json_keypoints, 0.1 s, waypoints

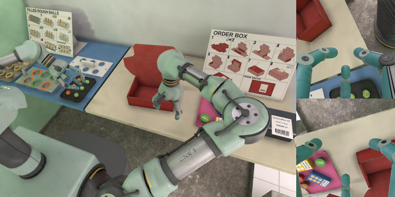R 441 -231 973, 0 0 -100, 71 71 0, 92, tips 0 -54 147, 46 27 147, -47 27 147. L 444 237 973, 7 -66 -75, -100 -4 -5, 34, tips 0 25 147, 22 -12 146, -22 -12 146. Base. Camera -16 -370 1593, 58 30 -76, 37 -92 -8
{"right": {"points": [441.4, -231.0, 1093.3, 402.0, -270.8, 973.5, 481.0, -192.1, 973.2], "thumb": [0.0, -54.1, 146.7], "index": [46.2, 26.7, 146.8], "middle": [-46.6, 27.2, 146.9]}, "left": {"points": [435.5, 316.2, 1063.7, 416.7, 236.3, 972.0, 470.5, 238.7, 974.8], "thumb": [0.0, 25.1, 146.9], "index": [21.5, -12.4, 146.4], "middle": [-21.5, -12.4, 146.4]}, "base": [0.0, 0.0, 0.000]}

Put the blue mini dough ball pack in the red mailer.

{"right": {"points": [442.3, -230.5, 1092.4, 403.1, -270.5, 972.5, 482.0, -191.4, 972.3], "thumb": [0.0, -54.9, 146.6], "index": [46.5, 27.0, 146.8], "middle": [-46.9, 27.4, 146.9]}, "left": {"points": [436.3, 316.6, 1063.0, 417.3, 236.6, 971.4, 471.5, 238.7, 974.6], "thumb": [0.0, 25.3, 146.9], "index": [22.1, -12.3, 146.8], "middle": [-22.1, -12.2, 146.8]}, "base": [6.7, -59.2, 0.054]}
